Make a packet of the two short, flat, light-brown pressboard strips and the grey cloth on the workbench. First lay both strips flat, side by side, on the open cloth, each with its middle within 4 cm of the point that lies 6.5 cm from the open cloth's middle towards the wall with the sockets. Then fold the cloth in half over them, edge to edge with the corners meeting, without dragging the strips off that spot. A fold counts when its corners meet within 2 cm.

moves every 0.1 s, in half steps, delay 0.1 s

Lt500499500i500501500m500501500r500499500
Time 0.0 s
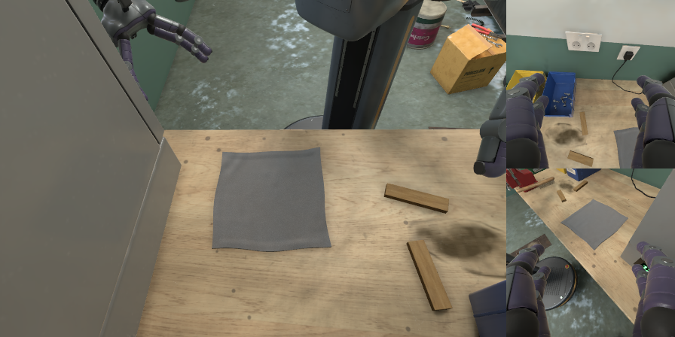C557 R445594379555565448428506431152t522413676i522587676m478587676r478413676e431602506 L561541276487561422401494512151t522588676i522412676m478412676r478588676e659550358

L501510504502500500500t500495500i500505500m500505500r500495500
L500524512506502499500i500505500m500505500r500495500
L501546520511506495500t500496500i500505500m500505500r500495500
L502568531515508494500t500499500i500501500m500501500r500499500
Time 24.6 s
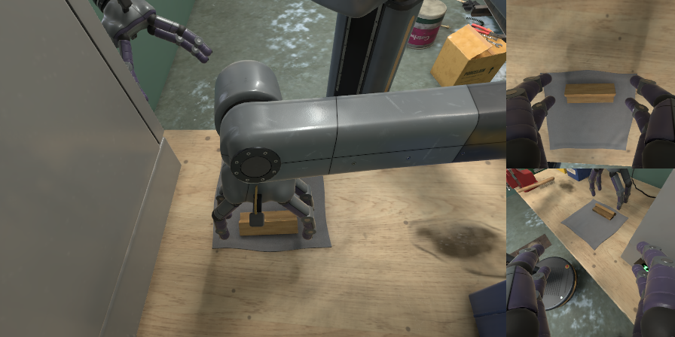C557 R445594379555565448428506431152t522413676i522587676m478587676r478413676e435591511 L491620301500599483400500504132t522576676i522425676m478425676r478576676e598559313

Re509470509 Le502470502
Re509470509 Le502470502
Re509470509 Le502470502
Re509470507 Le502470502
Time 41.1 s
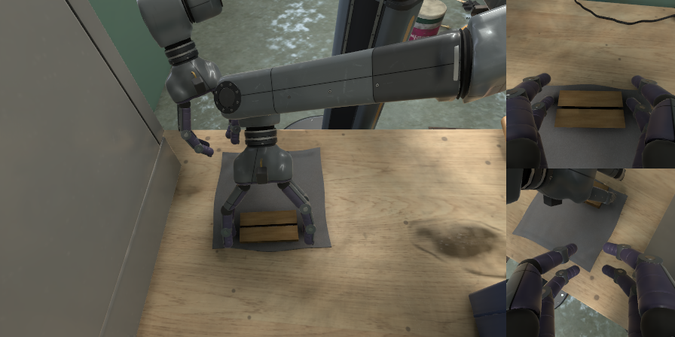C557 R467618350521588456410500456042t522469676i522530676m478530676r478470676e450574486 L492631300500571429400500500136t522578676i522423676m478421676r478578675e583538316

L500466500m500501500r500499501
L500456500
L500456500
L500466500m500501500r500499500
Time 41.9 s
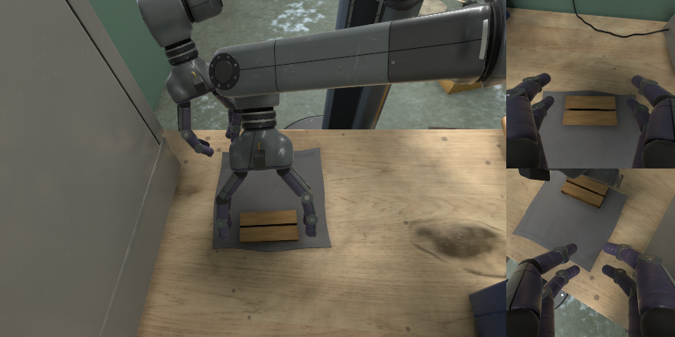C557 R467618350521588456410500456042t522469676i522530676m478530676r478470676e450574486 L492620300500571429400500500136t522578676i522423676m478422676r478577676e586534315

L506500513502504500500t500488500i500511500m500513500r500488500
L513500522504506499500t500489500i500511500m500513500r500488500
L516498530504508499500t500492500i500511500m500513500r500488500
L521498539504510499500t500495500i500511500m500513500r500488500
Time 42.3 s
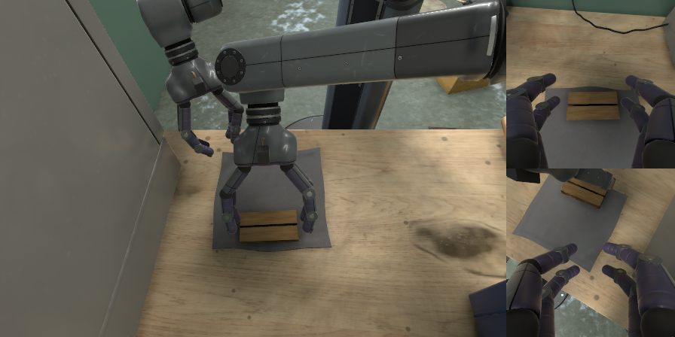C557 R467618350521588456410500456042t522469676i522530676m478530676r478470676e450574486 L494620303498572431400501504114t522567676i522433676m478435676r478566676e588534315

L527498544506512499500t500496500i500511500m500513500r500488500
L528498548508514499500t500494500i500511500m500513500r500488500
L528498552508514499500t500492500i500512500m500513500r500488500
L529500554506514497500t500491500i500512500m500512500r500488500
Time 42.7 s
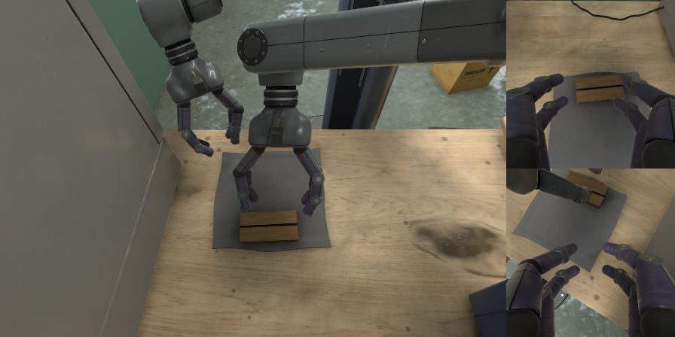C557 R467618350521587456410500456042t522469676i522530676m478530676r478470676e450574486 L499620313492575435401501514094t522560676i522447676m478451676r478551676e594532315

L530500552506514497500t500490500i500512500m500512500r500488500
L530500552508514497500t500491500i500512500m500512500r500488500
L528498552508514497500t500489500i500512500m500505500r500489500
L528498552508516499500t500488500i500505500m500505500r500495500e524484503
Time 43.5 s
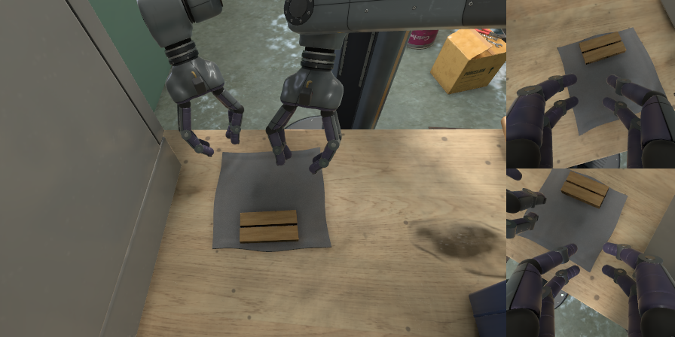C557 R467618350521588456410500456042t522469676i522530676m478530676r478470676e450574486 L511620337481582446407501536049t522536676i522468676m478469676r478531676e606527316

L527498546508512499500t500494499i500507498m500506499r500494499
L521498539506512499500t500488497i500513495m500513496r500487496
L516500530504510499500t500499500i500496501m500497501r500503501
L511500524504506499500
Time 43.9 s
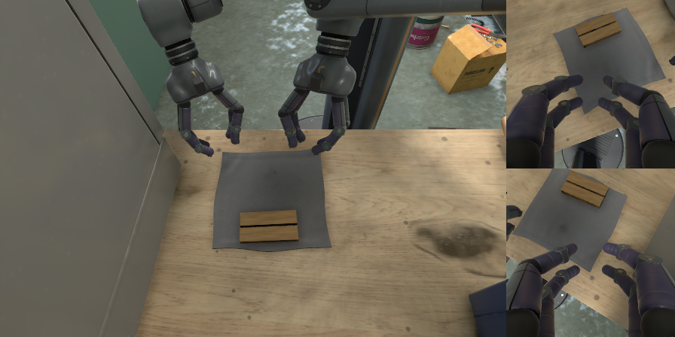C557 R467618350521588456410500456042t522469676i522530676m478530676r478470676e450574486 L517619346476585452410500544026t522526674i522480673m478480673r478520673e611526318

L508500517502504498500i500490503
L505500509
hold
hold
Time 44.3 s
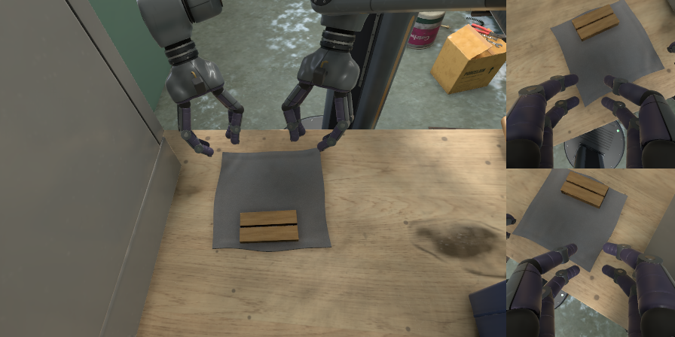C557 R467618350521588456410500456042t522469676i522530676m478530676r478470676e450574486 L518620349476586454412500547041t522530676i522470676m478470676r478530676e613525318

R510514499 L496512498502500498500
R518528498 L492528497504502499500
R527544495500502500500 L491542495506502497500
R529552494 L491548495506502497500
R521548497500502500500 L494540497504502499500
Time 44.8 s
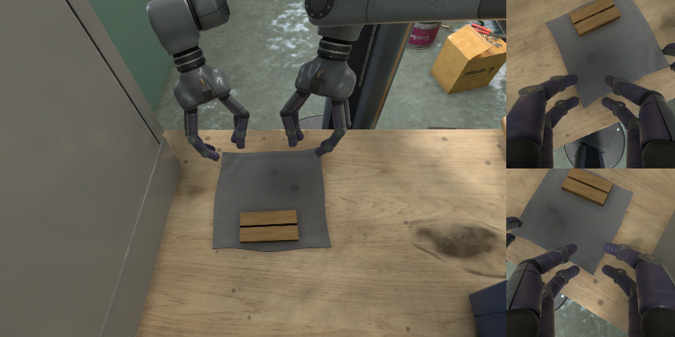C557 R470624349521588456410500457042t522469676i522530676m478530676r478470676e453576486 L517625349477587457412500547041t522530676i522470676m478470676r478530676e611527318

R510536499e506504503 L498528500
R504524500 L498520502
R500520502 L498518502
L500512500
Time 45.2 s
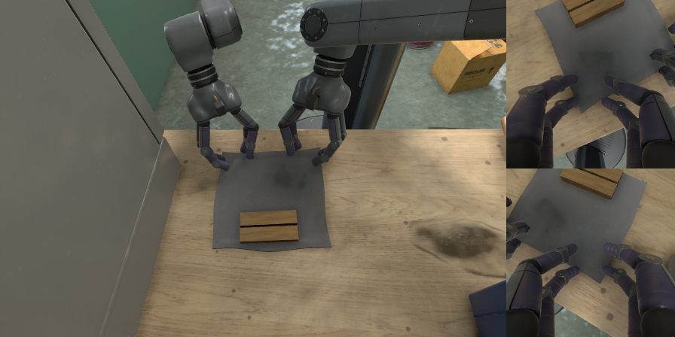C557 R473632349520588456409500458042t522469676i522530676m478530676r478470676e455578486 L516632348477588458412500548041t522530676i522470676m478470676r478530676e609530318

hold
Rr500499500
Lr500501500
R500504500t500504500i500496500m500496500r500504500 Lt500497500i500505500m500503500r500496500
R504504499t500505500i500495500m500495500 L498504498t500496500m500504500r500495500
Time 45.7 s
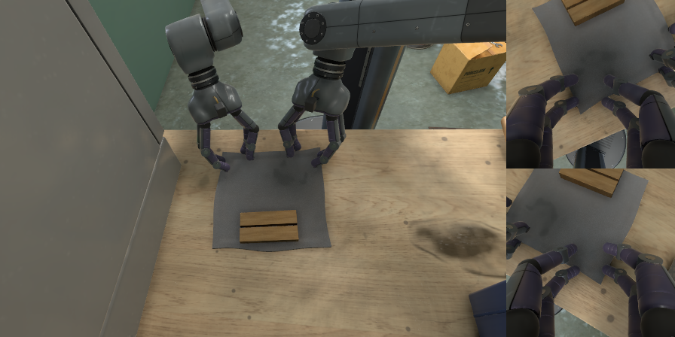C557 R473633349520588456409500458042t522469676i522530676m478530676r478470676e455578486 L516633348477588458412500548041t522530676i522470676m478470676r478530676e608530318

R507504495t500505500i500495500m500495500r500505500 L495504495t500496500i500506500
R509504491t500505500i500495500m500495500r500505500 L491504493t500496500i500506500m500504500r500495500
R509504491t500505500i500495500m500495500r500504500 L489504491t500496500i500506500m500504500r500495500
R509504491t500505500i500495500m500495500r500504500 L489504489t500496500i500506499m500504500r500495500
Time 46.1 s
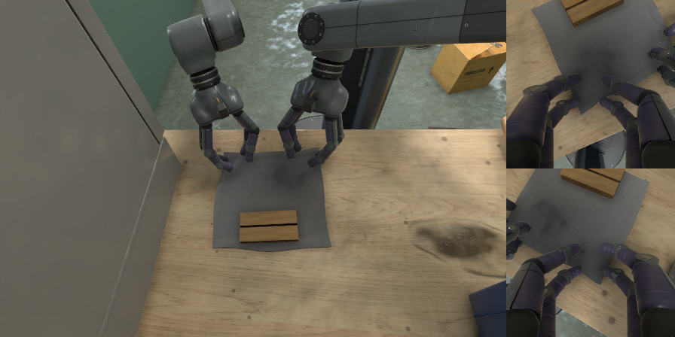C557 R474633348520588456409499457030t522476676i522525676m478525676r478475675e456578485 L515633348477588459412500548030t522526676i522476676m478473675r478525676e608531318

R507504493t500505500i500495500m500496500r500504501 L491502491t500496501i500506500m500504501r500496501
Rt500505500i500495500m500496500r500503501 L495502493t500496500i500505500m500503501r500496500
Rt500505500i500495500m500496500r500504500 Lt500495500i500505500m500504501r500495500
Rt500505500i500495500m500496500r500505500 L498504498t500495500i500505500m500504500r500495500
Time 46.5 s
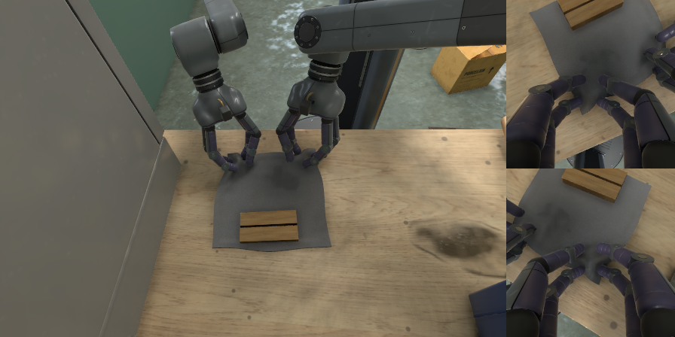C557 R476633347520588456409499457017t522482676i522518676m478520676r478480676e456578483 L513633347477588459412500548017t522520676i522484676m478477676r478520676e607531318

Rt500505500i500495500m500496500r500505500 Lt500495500i500505500m500505500r500495500
R500504500t500505500i500495500m500496500r500505500 Lt500495500i500505500r500495500
Rt500505500i500494500m500496500r500505500 Lt500495500i500505500m500504500r500495500
Rt500505500i500494500m500496500r500505500 Lt500495500i500505500m500504500r500495500
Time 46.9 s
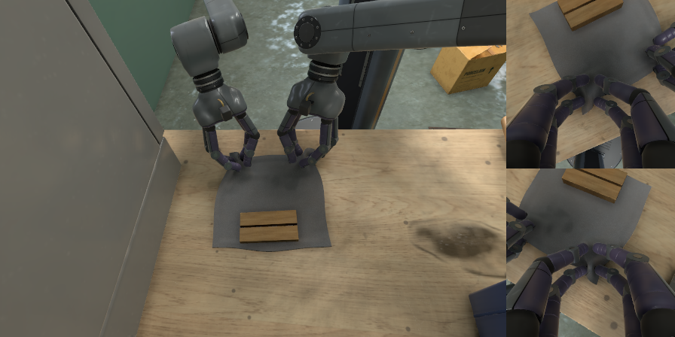C557 R476633347520588456409500457005t522489676i522512676m478516676r478485676e456578483 L513633346477588459412500548005t522514676i522489676m478482676r478515676e607531318

Rt500505500i500494500m500496500r500505500 Lt500495500i500505500m500504501r500494500
Rt500505500i500494499m500496500r500505500 Lt500495500i500506500m500504501r500494500
Rt500506500i500493499m500495500r500506500 Lt500494499m500505500r500494499
Rm500495500r500506500 Lt500493499m500506500r500493499
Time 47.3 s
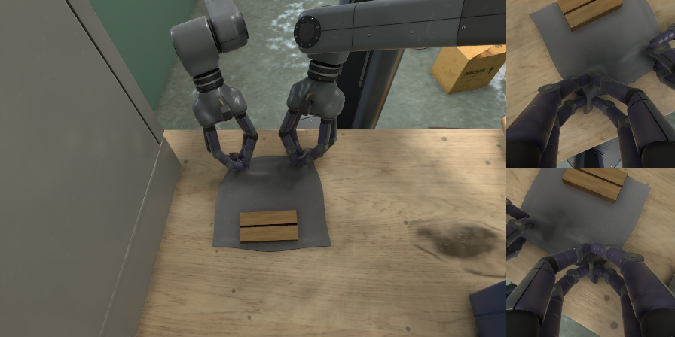C557 R476633347520588456409500458000t522493677i522509677m478513676r478489676e456578483 L513633347477588459412500548000t522509677i522493677m478485676r478511677e607531318

Rm500494499r500502499 L500504498t500493499m500506499r500492499
R498498500t500507497i500490496m500494498r500507497 L502498498m500501500r500495499
R498490498t500514493i500480490m500484492r500518492 L500490496t500488495i500518492m500515494r500484493
R499480496t500522488i500469483m500473486r500529485 L501478494t500480489i500530484m500528487r500472485
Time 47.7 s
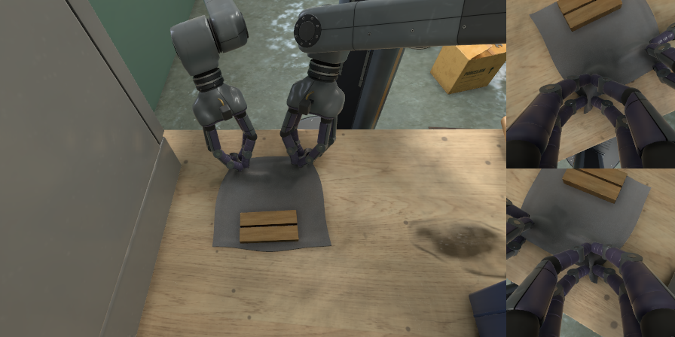C557 R476633347520588456409500457000t522494678i522509678m478512677r478489677e456578483 L513633347477588459412500548000t522507678i522492679m478486677r478510678e607530318

R501470494t500526484i500462476m500466480r500536479 L501470494t500479488i500531482m500529486r500471484
R501470492t500526485i500462477 L501470494t500483491i500527486m500523489r500476487
R501474492 L499476492t500481490i500530484m500526487r500473485
R499486494 L499488494t500479488i500532481m500529485r500470483
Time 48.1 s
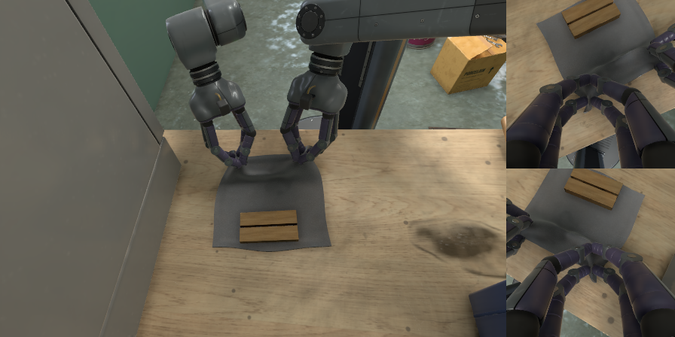C557 R476628346520588456409500458000t522496677i522508678m478511676r478491677e455578482 L513627345477588459412500548000t522506677i522493678m478487677r478509677e610528318

Lt500476487i500535479m500532483r500467481
L500500500t500475485i500538476m500535480r500464478
hold
hold
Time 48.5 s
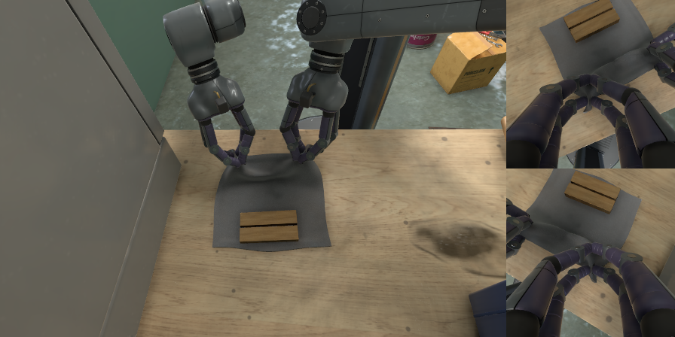C557 R476626345520588456409500458000t522496677i522508678m478511676r478491677e455577481 L513626344477588459412500548000t522505677i522493678m478487676r478508677e610527318

Lt500475486
hold
hold
R500500500
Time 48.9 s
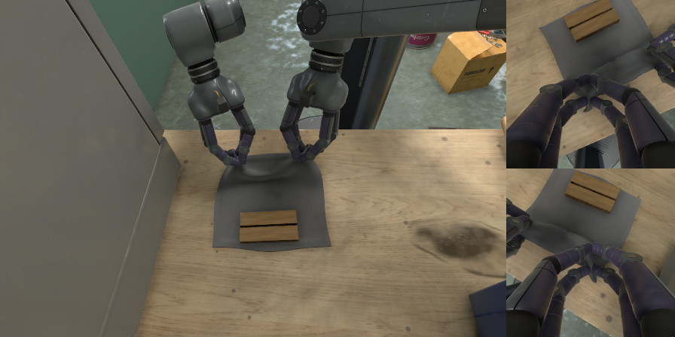C557 R476626345520588456409500458000t522496677i522508678m478511676r478491677e455577481 L513626344477588458412500548000t522505677i522493678m478487676r478508677e610527318

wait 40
R499492496502508500500 L501490494
R498482488502516500500 L501480488502500498500
R496472481504522500500 L500472482502502498500
R495468475506528501500 L499466474
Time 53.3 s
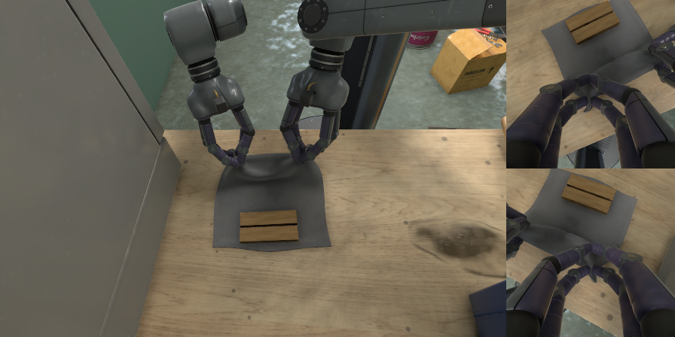C557 R475624343518588456407500463000t522496677i522508678m478511676r478491677e456578480 L513624343478588459412500548000t522505677i522493678m478488676r478508677e612525318

R496470469508532501500 L501464464502502498500
R496474467508534501500 L501468458504502499500
R494478465508534503500e514496449 L500478452
R493484463508532503500 L501490448502502498500
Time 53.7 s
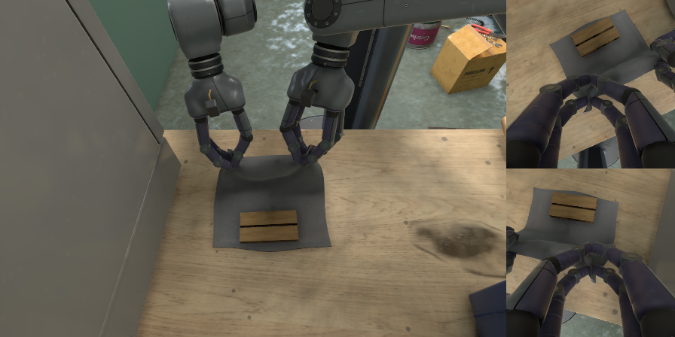C557 R474618337508590458401502485000t522496677i522508678m478511676r478491676e459579471 L513616336478589461413500550000t522505677i522493678m478488676r478508677e618520319

R491490459508532503500 L503502448502502498500
R490496452506530503500 L502512450502502498500
R491510446504518502500 L502524452502502498500
R491524442 L503534456502504498500
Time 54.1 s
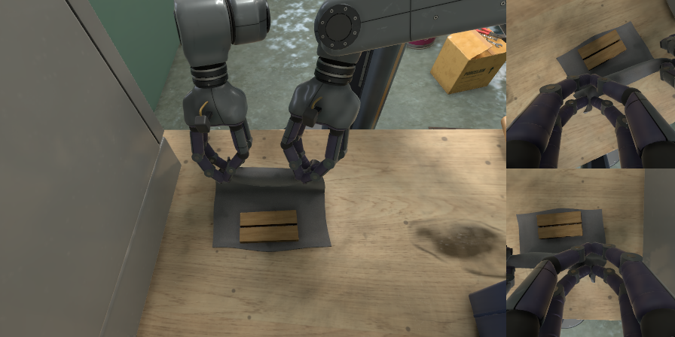C557 R472616328497593462400501509000t522496677i522508678m478511676r478491676e464577458 L513616325478590463414500551000t522505677i522493678m478488676r478509677e622517321

R491538446500502502500 L504540466
R489546456 L503542472502502498500
R490542470 L504536482
R492534481m500467481 L505526491
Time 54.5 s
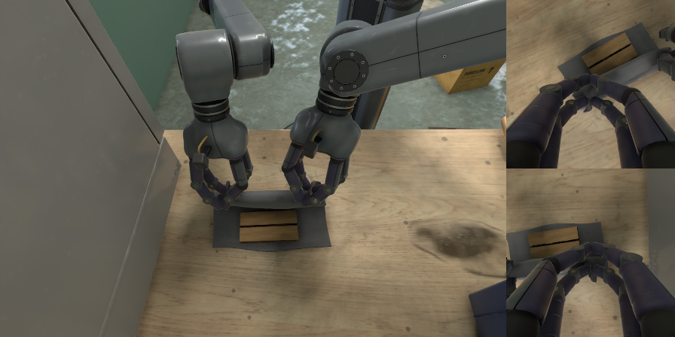C557 R471623317496593464401500512000t522496677i522508678m478511676r478491677e468574448 L512624317478591465415499552000t522505677i522493678m478488676r478509677e621518321

R493518493 L506514497
R494506501 L506506501500500496500
R494502503
hold
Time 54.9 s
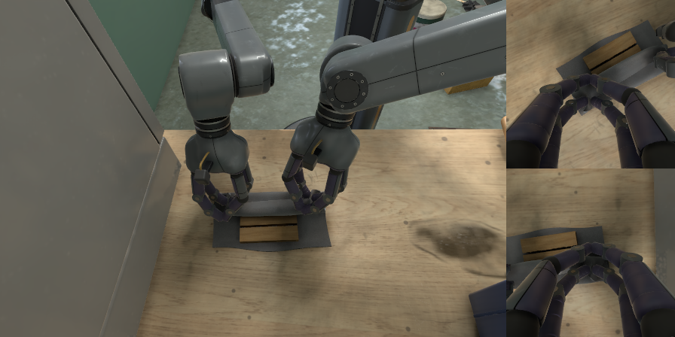C557 R471627314496593463401500512000t522496677i522508678m478511676r478491677e470574446 L512627315478591465415499552000t522505677i522493678m478488676r478509677e620519320

L506502501
hold
hold
hold
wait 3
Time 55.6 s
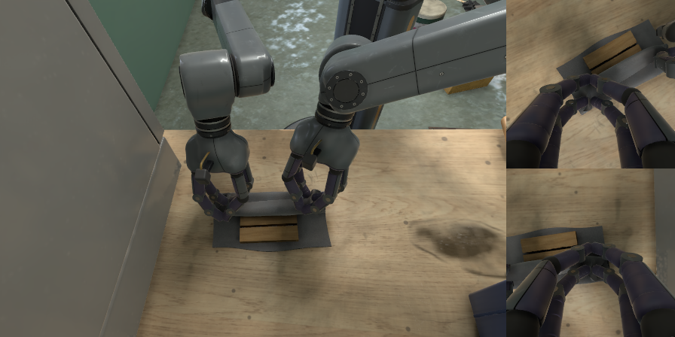C557 R471627314496593463401500512000t522496677i522508678m478511676r478491677e470574446 L512627315478591465415500552000t522505677i522493678m478488676r478509677e620519320

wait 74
R492500497
R493500491e493490493
R493502489
R493502491
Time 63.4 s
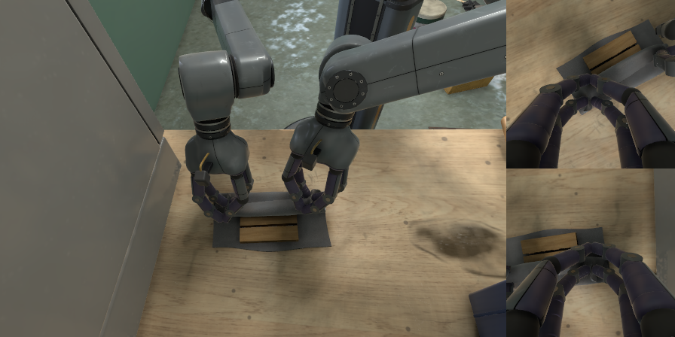C557 R471627313496593463401500512000t522496677i522508678m478511676r478491677e469573445 L512627315478591465415500552000t522505677i522493678m478488676r478509677e620519320

R493500495
hold
hold
Lm500534481
hold
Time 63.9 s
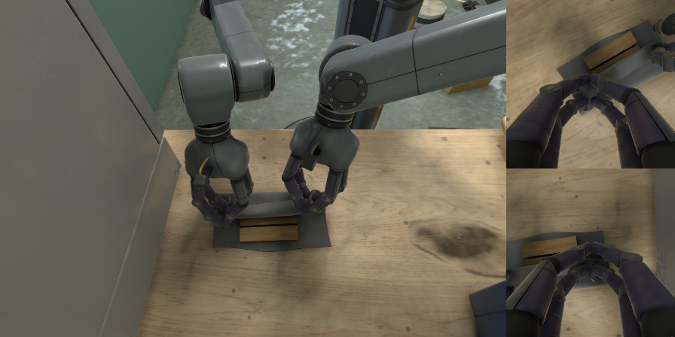C557 R471627311496593463401500512000t522496677i522508678m478511676r478491677e469572443 L512627315478591465415500552000t522505677i522493678m478488676r478509677e620519320

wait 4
R494500503 L506502503
R494498503t500518489i500470482m500474485r500528484 L506500503t500481489i500531482m500528485r500470483
R492498501t500497496i500493493m500494494r500506494 L506498503t500498496i500509492m500510494r500490493
R492498501t500479499i500516498m500515499r500484499 Lt500515499i500488497m500492499r500510498
R494496501i500523500m500521501r500480500 L506498501t500517500i500482499m500487500r500515499
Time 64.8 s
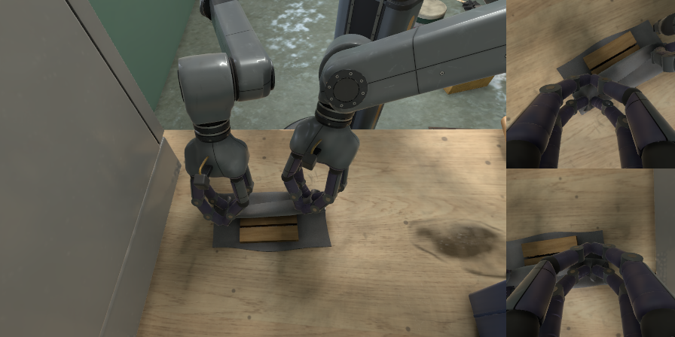C557 R471627311496593463401500512000t522494676i522507676m478510675r478489676e469572443 L512626315478591465415500552000t522507676i522493677m478489676r478510677e620519320

R498494502t500481502m500522503r500481501 L504494502t500515501m500485501r500516500
R503484506m500510501r500490501 L500486502m500492500r500509500
R506474513t500495500i500504500r500497500 L502474502m500498500r500502500
R523470523500496500500 L511456505
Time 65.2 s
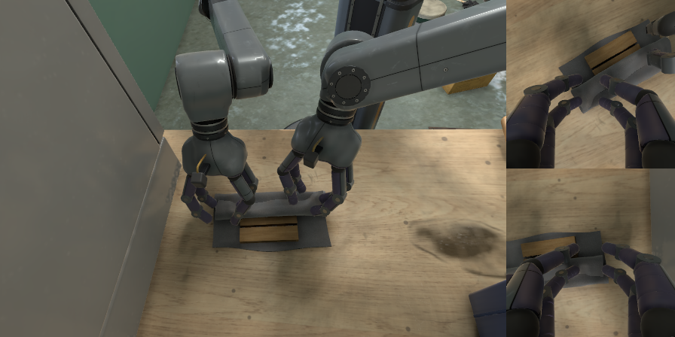C557 R470625312495593463401500512039t522471676i522529676m478531676r478469676e469572444 L513625316479591465415500552029t522524676i522476676m478475676r478526676e621518321

R540474533500494500500r500501500 L523442513
R556486537500494500500 L542436521
R564498536500494500500e507518525 L555436527
R566504535500494500500e507516523 L557442525
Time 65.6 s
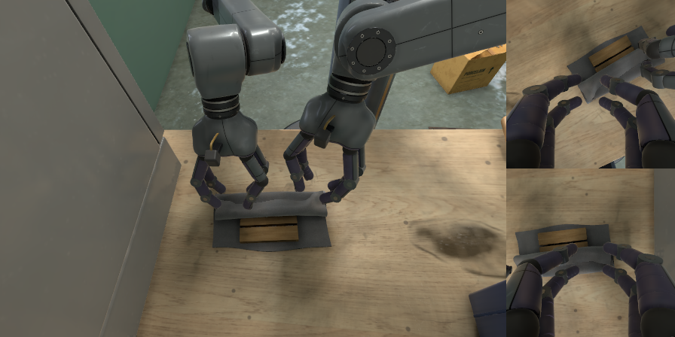C557 R478620318497593462400500509042t522469676i522530676m478531676r478469676e469575449 L518614318479591465415500553030t522525676i522475676m478475676r478525676e629512324

R563508530500492500500e510516519 L552450523e562464548
R549524514 L538464519
R533540496502496498500 L525476513500500500500
R515532464 L511490505
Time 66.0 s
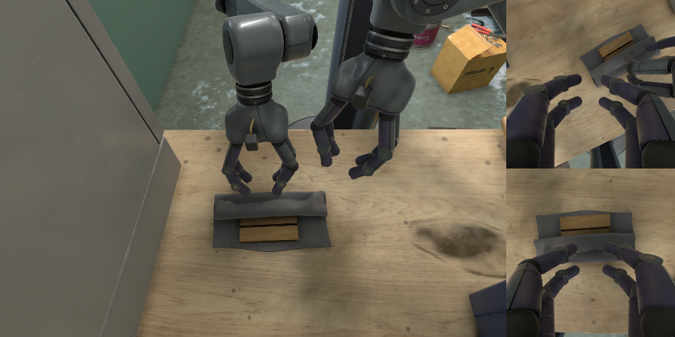C557 R491623324498592462400499504042t522469676i522530676m478531676r478470676e471579453 L529602323478591465415500553030t522525676i522475676m478475676r478525676e642504334

R504514438 L502498498
R499504425
R499500425 L500500498
R497496425
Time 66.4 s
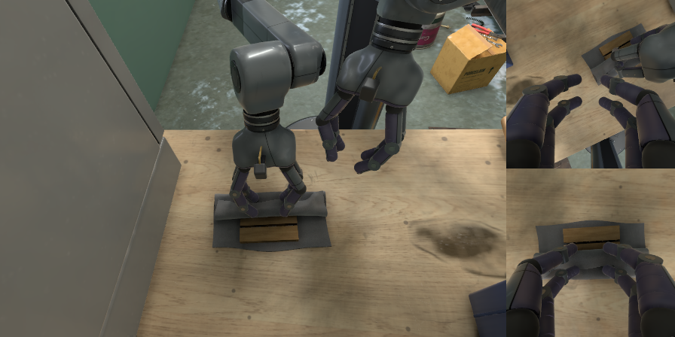C557 R493628313499593463400500503042t522469676i522530676m478531676r478470676e476575443 L531601324479591465415500553030t522525676i522475676m478475676r478525676e644503336

R497490429e520456436
R498476435e509450443
R497460445e496446451
R498444469e486460470
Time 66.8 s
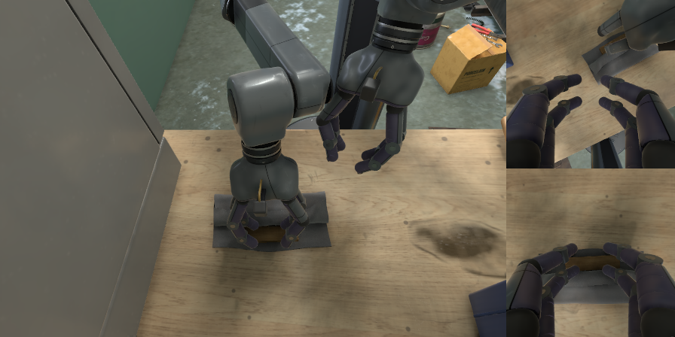C557 R493625297499593463400500503042t522469676i522530676m478531676r478470676e480565429 L531601324479591465415500553030t522525676i522475676m478475676r478525676e644503336

R499432496e481482494 L500500502
R499438526e473506519
R500450550e467522536
R500466564e466530548
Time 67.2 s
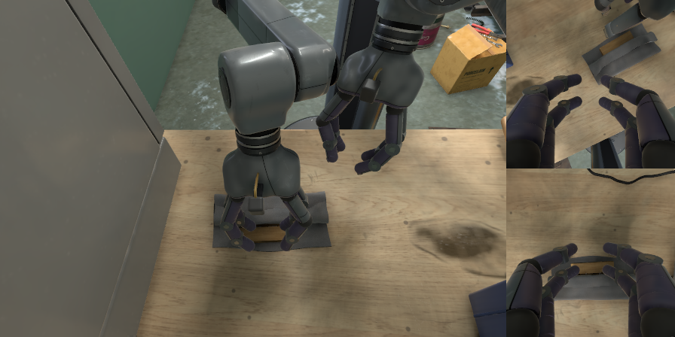C557 R492612295499593463400500503042t522469676i522530676m478531676r478470676e476561426 L531601324478591465415500553030t522525676i522475676m478475676r478525676e644503336

R501474569e467530550
R501478569
R503476571
R501474571
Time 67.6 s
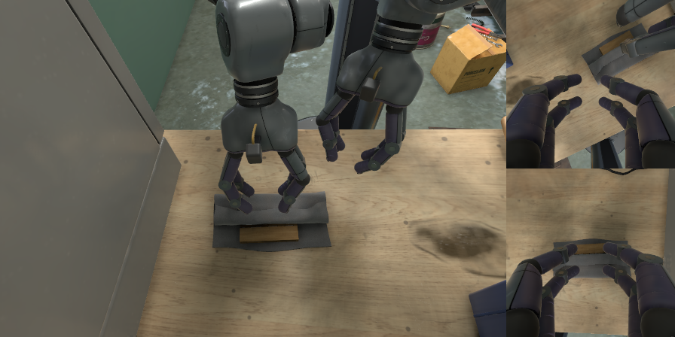C557 R493606310499592462400500503042t522469676i522530676m478531676r478470676e469567437 L531601324479591465415500553030t522525676i522475676m478475676r478525676e644503336

R501476569
R501482557
R501488542
R501494522
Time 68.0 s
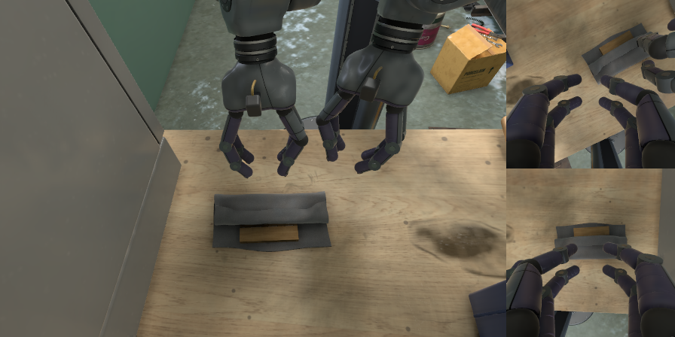C557 R493600324499592462400500503042t522469676i522530676m478531676r478470676e465572447 L531601324478591465415500553030t522525676i522475676m478475676r478525676e644503336

hold
R500500500
hold
hold
